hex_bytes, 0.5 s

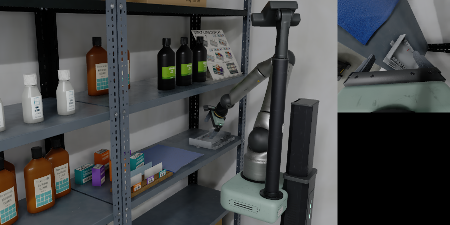R 222 561 1976, -36 79 51, -15 -58 80, 110. Base. Camera 1554, 0 23 97, 100 0 0

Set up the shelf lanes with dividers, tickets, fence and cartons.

8297DD7D580780386C000800800800
